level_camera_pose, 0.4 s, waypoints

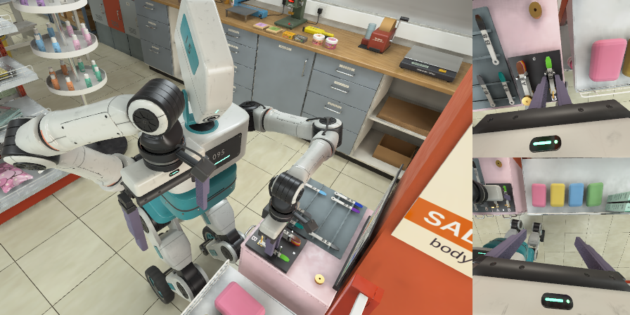R -94 478 338, 0 100 0, -72 0 -69, 128. L 149 762 460, 0 100 0, -60 0 -80, 20. Base. Camera 785, 4 67 74, 100 -6 0
R476620335500600500428500431128 L537691365500600500440500420020 B500500500

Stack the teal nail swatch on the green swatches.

R477619335 L537683366500600500440500420020
